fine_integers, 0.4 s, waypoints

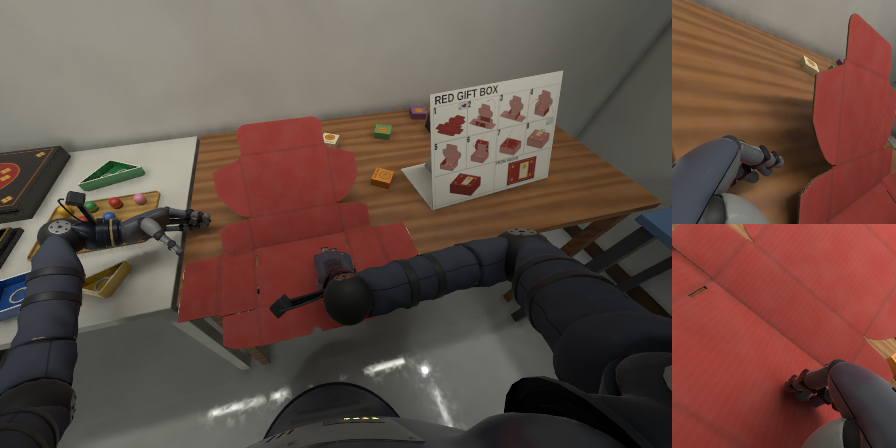R 390 -28 792, 8 1 -100, 99 7 8, 96, tips 15 -11 122, 21 106 124, 4 106 125, -13 107 122, -28 104 102. L 537 268 850, -33 -88 -35, -94 27 20, 96, tips 15 12 123, 21 -106 124, 4 -107 125, -13 -107 122, -28 -104 102. Base. Head -9 52. Camera 123 -12 1347, 61 -9 -78, -15 -99 0
39036,-2803,79178,20994,22603,945,9600,1545,-1096,12234,2102,10593,12413,407,10644,12525,-1256,10672,12161,-2814,10439,10221,53739,26797,85004,13045,-15016,6560,9600,1501,1230,12298,2104,-10583,12417,434,-10682,12519,-1254,-10689,12155,-2814,-10441,10220,0,0,0,-1497,9013

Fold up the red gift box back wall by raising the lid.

38609,-2764,77840,21103,22976,414,8725,1576,-775,12326,2112,10562,12425,788,8749,12734,-1256,10666,12164,-2816,10434,10224,54485,26268,86130,12568,-11762,6049,9600,1502,1198,12309,2117,-10573,12422,352,-10655,12521,-1256,-10691,12154,-2816,-10436,10223,4,3,-1,-1470,9014
